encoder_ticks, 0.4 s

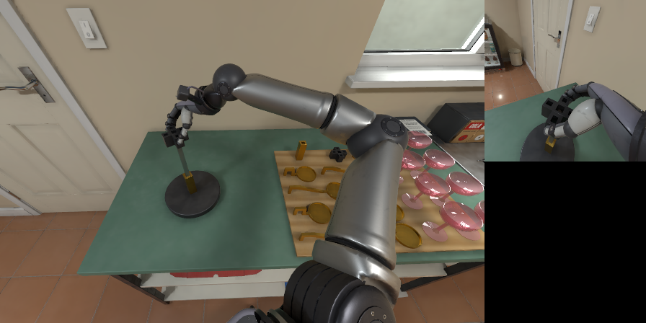R joints 129 65 67 103 -71 -50 50, 535 -148 270, 0 59 -81, 100 -3 -2, 54, tips 14 4 105, 20 71 105, 5 71 105, -8 36 47. Torso joints 681. Base. Head -37 46. Camera 116 -50 575, 56 -41 -72, -60 -80 0
3514,2792,2811,3218,1240,1477,2612,54,14,4,105,20,71,105,5,71,105,-8,36,47,681,0,0,2048,1630,2571

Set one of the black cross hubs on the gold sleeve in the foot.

3501,2802,2797,3235,1224,1500,2615,39,16,34,101,19,55,104,5,56,102,-8,36,47,681,0,0,2048,1631,2571
